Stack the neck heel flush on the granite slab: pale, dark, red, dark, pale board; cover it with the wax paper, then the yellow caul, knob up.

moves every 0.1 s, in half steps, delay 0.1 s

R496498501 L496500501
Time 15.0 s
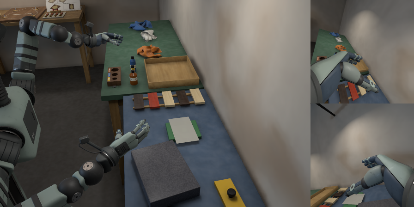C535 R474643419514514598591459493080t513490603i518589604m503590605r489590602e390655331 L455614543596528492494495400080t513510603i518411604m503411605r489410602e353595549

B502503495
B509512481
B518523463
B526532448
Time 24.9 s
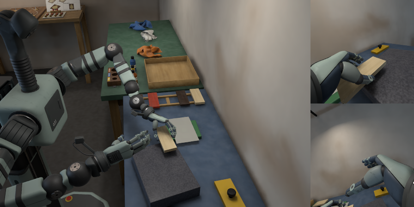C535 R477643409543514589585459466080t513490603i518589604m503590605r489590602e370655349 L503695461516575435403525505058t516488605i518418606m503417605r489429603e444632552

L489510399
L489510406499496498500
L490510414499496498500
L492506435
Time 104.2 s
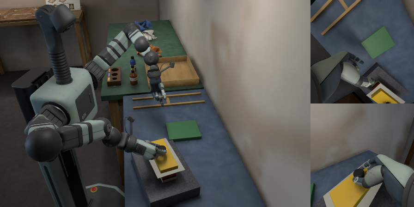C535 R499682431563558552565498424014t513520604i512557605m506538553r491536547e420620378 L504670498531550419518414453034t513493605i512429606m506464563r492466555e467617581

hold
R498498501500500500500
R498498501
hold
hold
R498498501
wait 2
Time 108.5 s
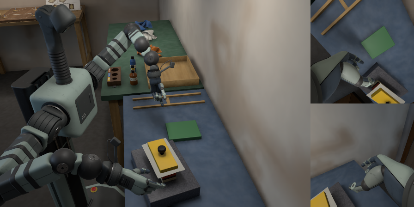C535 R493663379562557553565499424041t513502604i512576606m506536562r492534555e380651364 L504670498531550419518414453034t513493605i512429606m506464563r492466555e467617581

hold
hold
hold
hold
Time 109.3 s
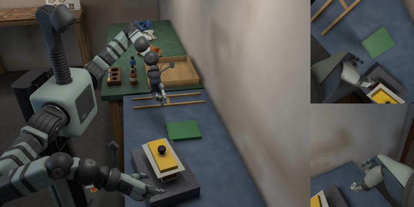C535 R492662375562558553565499424041t513502604i512576606m506536562r492534555e380652364 L504670498531550419518414453034t513493605i512429606m506464563r492466555e467617581

hold
hold
hold
hold
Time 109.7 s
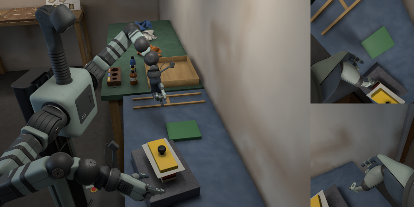C535 R493662375562558553565499424041t513502604i512576606m506536562r492534555e380652364 L504670498531550419518414453034t513493605i512429606m506464563r492466555e467617581

done
